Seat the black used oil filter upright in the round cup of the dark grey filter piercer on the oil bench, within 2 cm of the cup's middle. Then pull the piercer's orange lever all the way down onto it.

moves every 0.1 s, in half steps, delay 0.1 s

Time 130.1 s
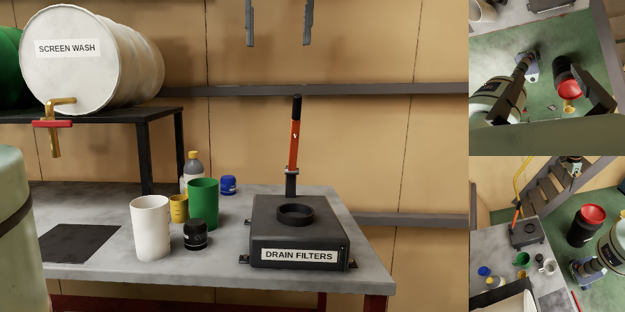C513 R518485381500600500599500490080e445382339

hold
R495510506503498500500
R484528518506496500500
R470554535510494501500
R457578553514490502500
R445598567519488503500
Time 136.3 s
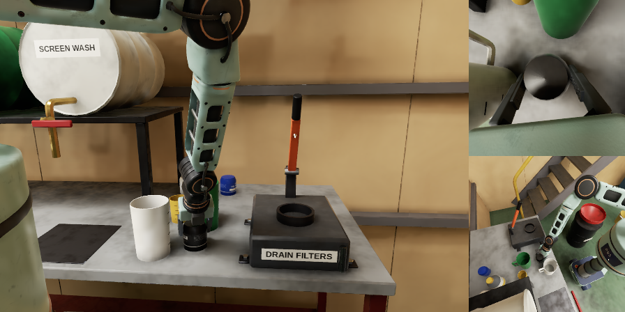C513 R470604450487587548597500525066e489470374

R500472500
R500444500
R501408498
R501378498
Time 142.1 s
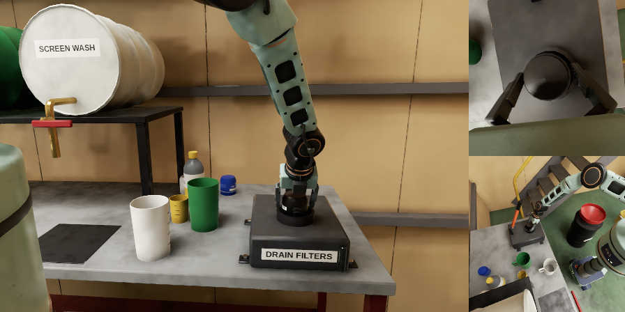C513 R540581443504587550600500491080e495461363

R499482486
R498460475498498499500
R501424459495492493500
R505398451489486488500
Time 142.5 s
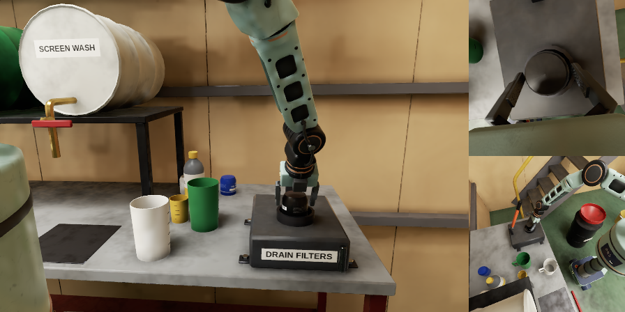C513 R539578441505587549600499492080e496458362

R515386458483480483500
R520386470477474478500
R526392482475470473500
R529396488474466472500
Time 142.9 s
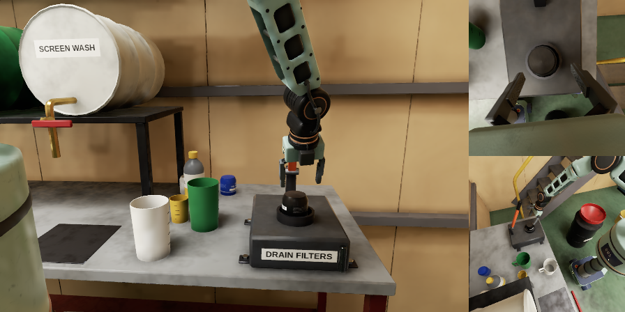C513 R541563435507590544600491501080e492441360

R530398489472466471500
R532398491472466471500
R532400493472466471500
R530402496474466472500
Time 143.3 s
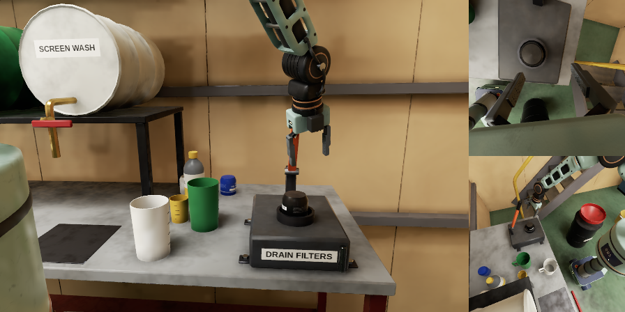C513 R546546434515593532595477522080e483429366

R526408501474468472500
R521414510474468472494
R510426525472468471500
R500438540472466471489
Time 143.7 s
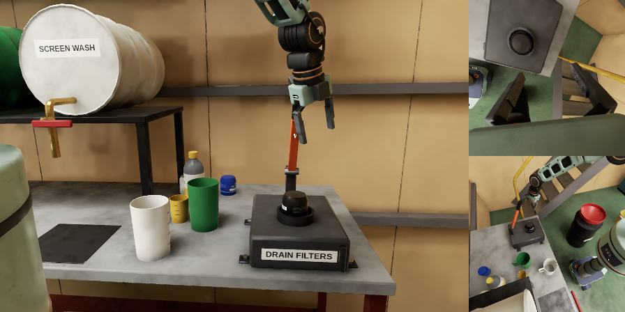C513 R551530434526594521583467545080e475422370

R489454556474468472500
R479470567475470473486
R473484572478474476500
R470496569483478480500
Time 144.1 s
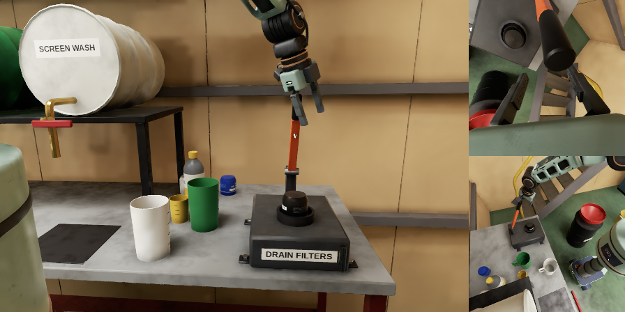C513 R549522443537592513568464564065e467421378

R476500556487482484500
R480502541491488489500
R488502524495492493500
R494500513497496497497
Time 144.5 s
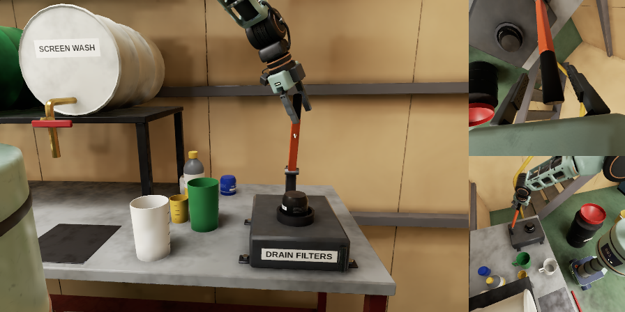C513 R545522452544589510558463573065e460424386

hold
R500498500500500500460
R498500499500500500460
R498500499500500500460
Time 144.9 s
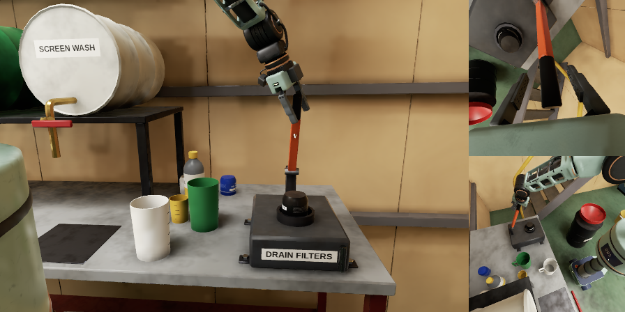C513 R545523453544589510557464574060e459425387

R498498499500500500460
R498498499500500500484
hold
hold
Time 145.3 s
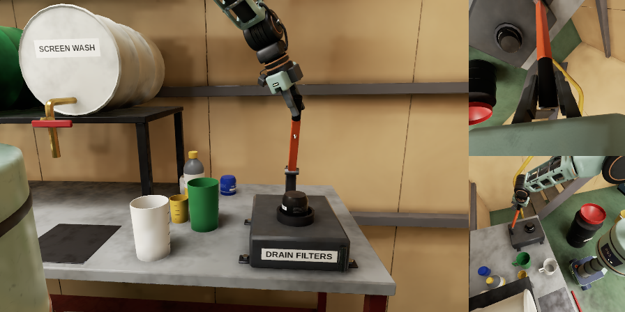C513 R545523453544589510557464574025e459424387

hold
hold
hold
hold
hold
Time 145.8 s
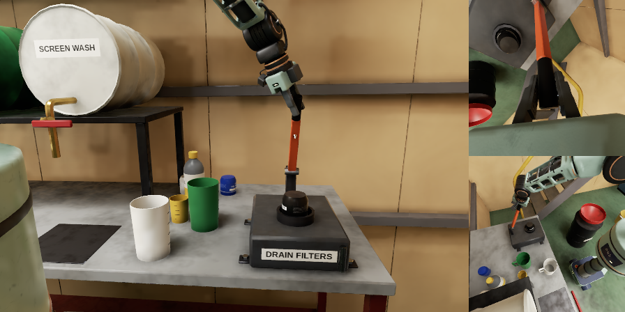C513 R545522453545589511557462573024e459424387

R498506487504500501500
R497514473513500500500
R495526456525500498500
R494538445535500499500
R495548438541500498500
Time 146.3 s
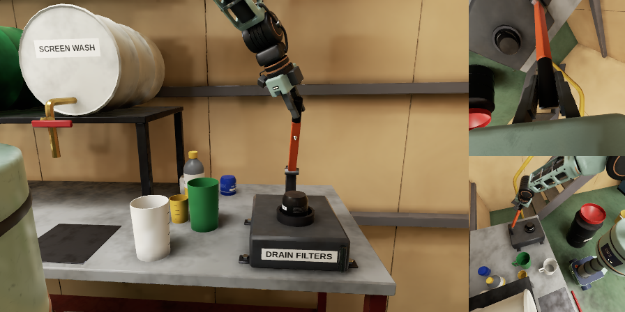C513 R545524450546587517556457570024e459421385

R495554435544500498500
R495560438544502498500
R497564442544502498500
R499568446541502498500e584532433
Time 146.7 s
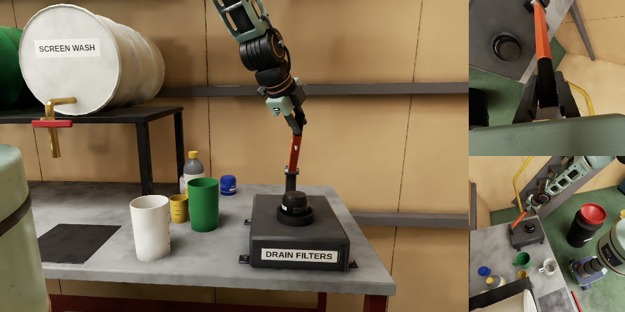C513 R544531442547580537554440559024e466416375

R498570451544502498500
R499574455544502498500
R500578460544502498500
R500580466544502498500
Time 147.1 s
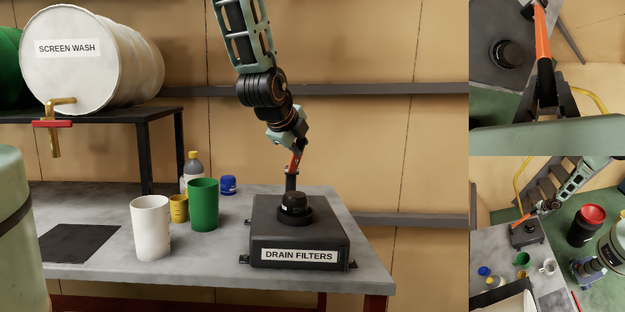C513 R542543433549564559553424538024e480422363

R501582472544502498500
R501582477544502498500
R502580483541500498500
R503572487535500499500e550624464
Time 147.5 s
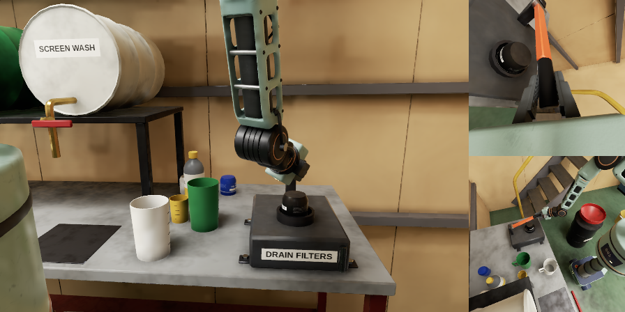C513 R542556428550545574551416516024e494440355

R504562493530500499500
R504548495521502500500
R505536497516502500500
R505526497510502501500
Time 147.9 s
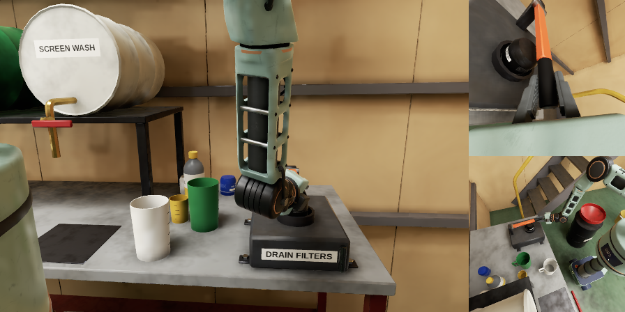C513 R542566427551528582550413499024e501459350

R505520497507502501500
R505514497
hold
hold
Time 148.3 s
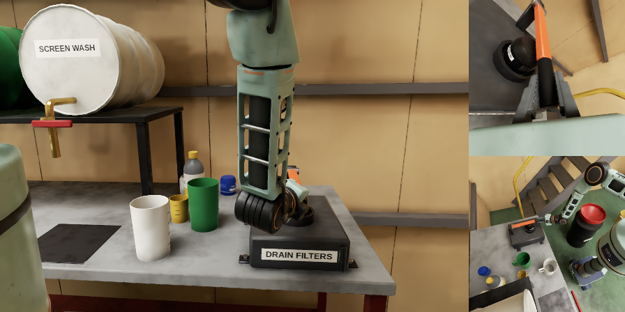C513 R542568427551524583549413495024e502464349

hold
R505510497500502500510
R505508497499502502532
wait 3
R503502500500500500500
hold
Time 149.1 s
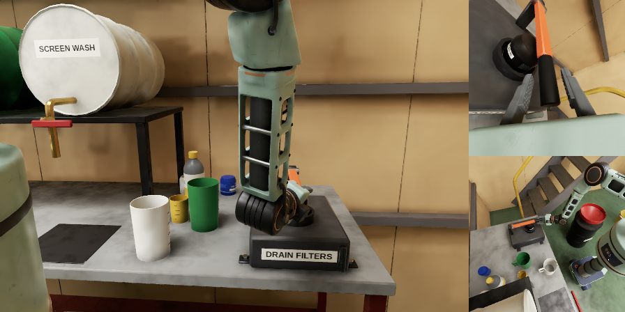C513 R542569426551524582550414495056e502465349

R497498497
R490496484
R479490466
R463482439
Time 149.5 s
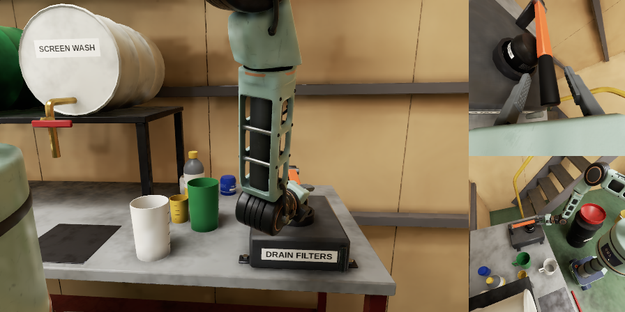C513 R542569426551524583550413495056e502464349

R452476421e508464460
R448474416e509464453
R450476420
R461478438
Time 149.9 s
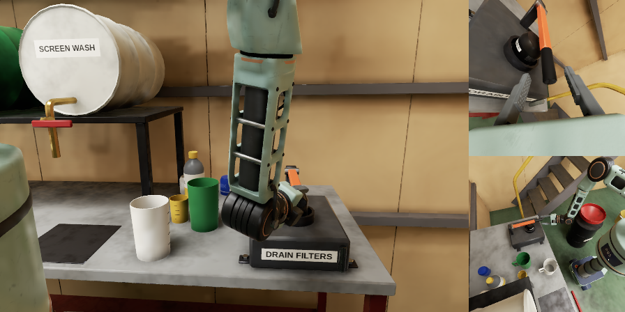C513 R535566415551524582550414495056e503459344

R471486454
R484490473
hold
hold
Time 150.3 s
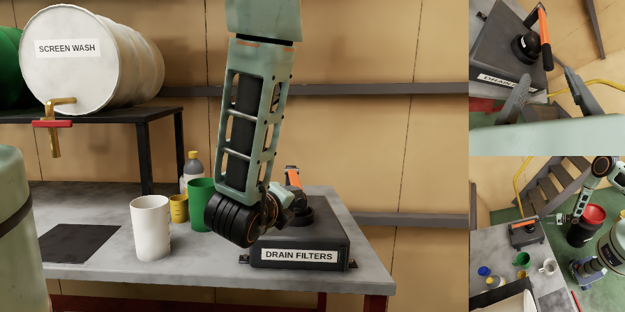C513 R530563406551524582550413495056e504456339

hold
hold
hold
hold
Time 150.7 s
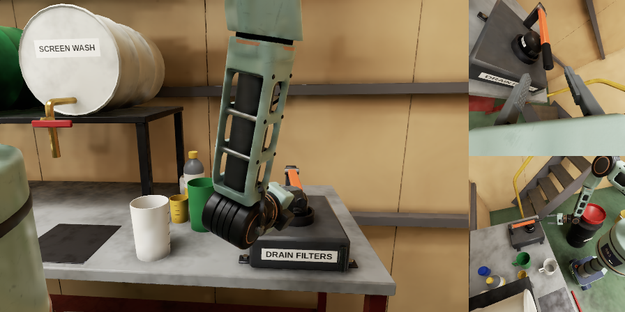C513 R530563406551524583550413495056e504456339

hold
hold
hold
hold
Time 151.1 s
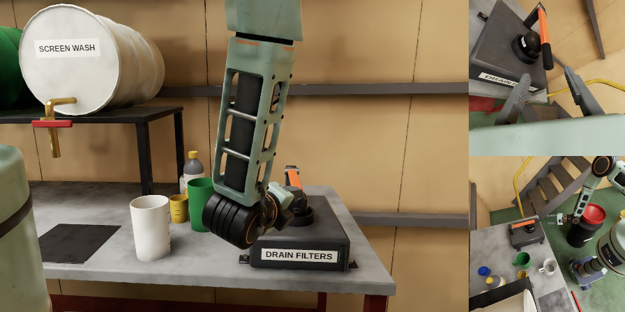C513 R530563406551524583550413495056e504456339

done
